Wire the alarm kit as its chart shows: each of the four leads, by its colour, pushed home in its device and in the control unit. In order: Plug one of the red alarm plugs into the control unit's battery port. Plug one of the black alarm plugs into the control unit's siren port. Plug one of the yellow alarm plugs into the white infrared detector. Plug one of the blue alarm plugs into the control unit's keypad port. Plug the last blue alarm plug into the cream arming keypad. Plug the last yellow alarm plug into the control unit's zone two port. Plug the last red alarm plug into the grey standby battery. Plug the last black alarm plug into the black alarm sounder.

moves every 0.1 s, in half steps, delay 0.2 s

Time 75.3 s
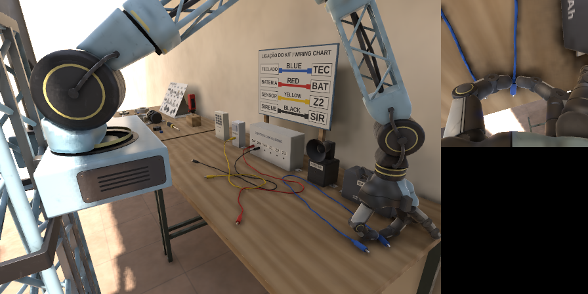C520 R592616381503600501599497511003t500484656i530624658m500511658r470623658e535446394

R489492495t500509497i500492506m500487494r500492506
R477482487t500507498i500492506m500489495r500492506
R464470478t500506498i500492505m500492496r500492505
R455462474t500504499i500494504m500495498r500493505
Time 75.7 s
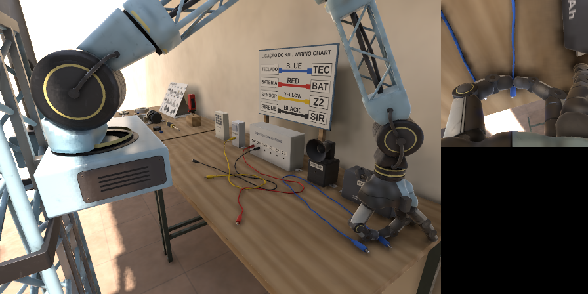C520 R592616380504600501599496511000t500486656i530616664m500508657r470616664e535445394

R450456478500498500500t500502500i500497502m500497500r500497502
R450456485500494500500t500502500i500501500m500497499r500501500
R453454502501490498500t500503499i500501499m500495498r500501499
R454452518503484495500t500504499m500494497
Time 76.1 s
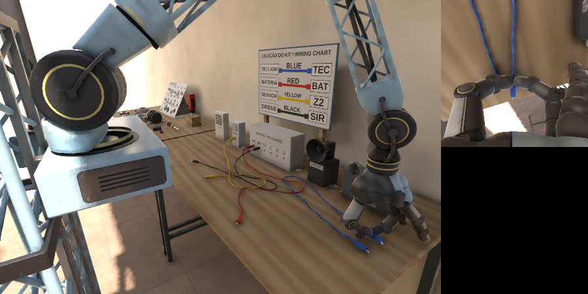C520 R583609376504600501599496511000t500486657i530608670m500508659r470607670e529437389

R454446540503476490500t500504498i500499501r500498501
R453442557502470487500t500505498i500498501m500492496r500498501
R455442571500466487500
R457444581501462485500t500506497i500499500m500491495
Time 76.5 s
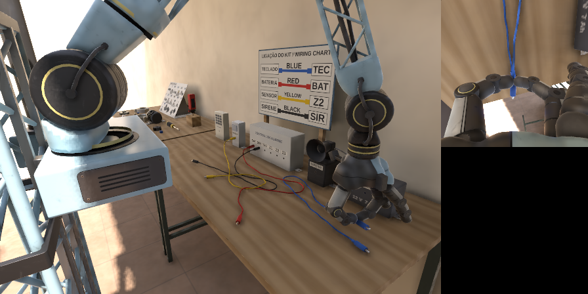C520 R574599379508600503597491522000t500487657i530609669m500508660r470608669e519425385

R459446589501460485500m500490494
R460448592499460484500t500507497m500489494r500501500
R460454596498458486500t500507496m500488493
R459460598497458488500t500508496
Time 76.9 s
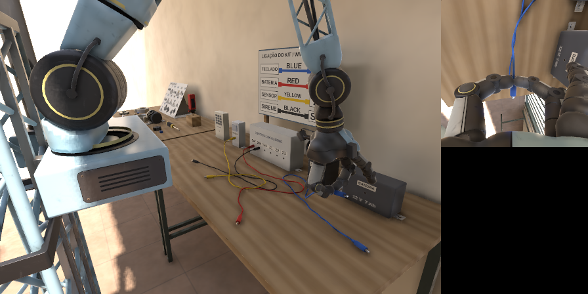C520 R565587395518598506587481546000t500487657i530607670m500508660r470606670e505413386

R460466596496458489500m500486492
R459472600496458489500
R460480603495456491500t500509495i500499501m500485491r500499500
R458488602495456493500t500510494i500498501m500484490r500498501
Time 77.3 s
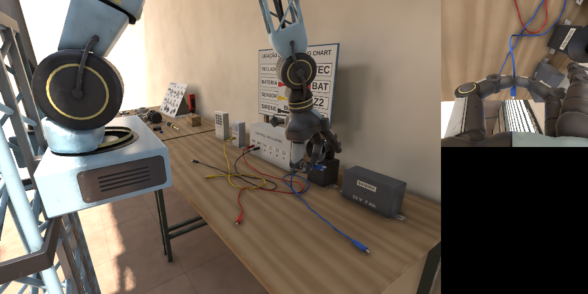C520 R557578415525596510567475570000t500487658i530607670m500508660r470608670e493407392

R458496602495454496500
R457500604497454496500t500511494i500498501m500483489r500498501
R460508603496456498500t500511493i500498501m500482488r500498501
R460514603497456501500t500512493i500498502m500481487r500497501
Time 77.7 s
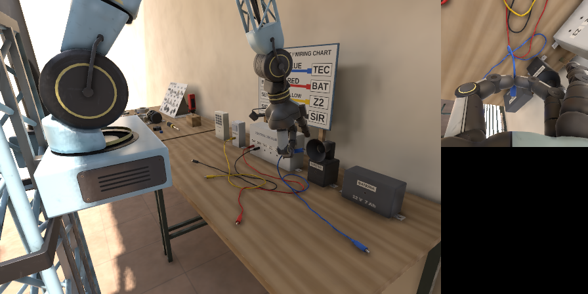C520 R548575437526595515540475588000t500487658i530606671m500508660r470606671e486405402

R460524603498454504500
R460530596499456506500t500513492i500497502m500480486r500498501
R463534595501456507500m500479486r500498502e541536531
R462540597503456508500t500514492m500478485r500497502e551542527
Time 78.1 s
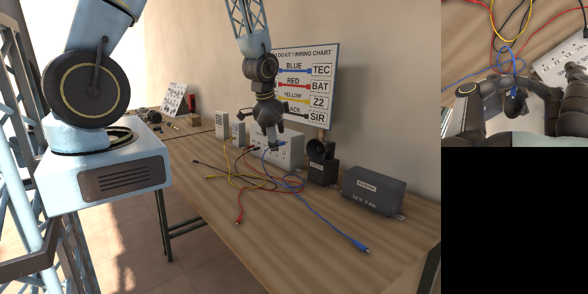C520 R540578458520596520510478597000t500488658i530604672m500508661r470603672e486408410

R464546594504458511500t500514491i500498501m500477484r500497502e568552520
R466552590505458513500i500497501r500497501
R469554587507458512500t500515490m500476482r500497501
R470554585507460512500i500497501m500475482r500497501
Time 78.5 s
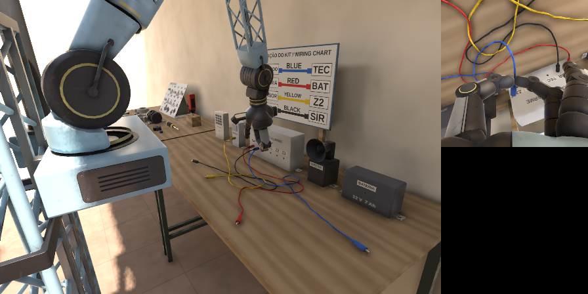C520 R531586478508597524481478596000t500488658i530601673m500508661r470600674e495416417

R475546575508468511500t500516489i500497501r500498501
R484540561509474509500
R495536551508480506500i500498501r500498501
R505534545506484505500
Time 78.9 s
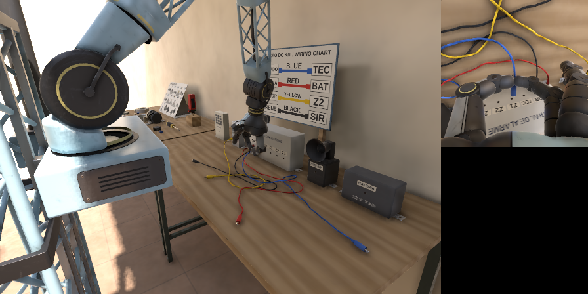C520 R524597495493596527457472586000t500488658i530597675m500508661r470597675e510430421

R513528533
R522522519t500513492i500498501m500479486r500497501
R516512508502500501500t500511493i500497501m500482488
Rt500508496m500487492r500497502
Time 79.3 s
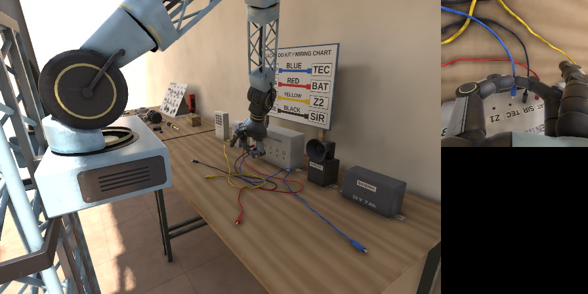C520 R524604505486595529448468579000t500488658i530595676m500508661r470595676e519440424

Rr500499501
Ri500501500
Rt500508495r500501499
hold
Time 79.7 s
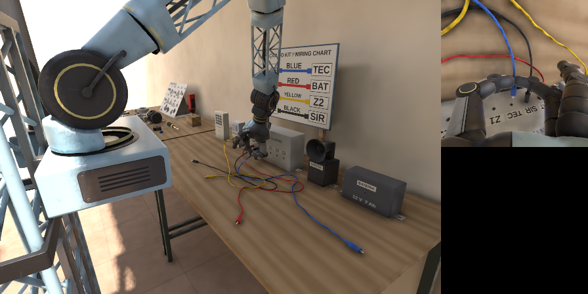C520 R527606506486594530448467579000t500488658i530593677m500508661r470593677e521443424

R502498501
R513496504
R525494508
R524498509
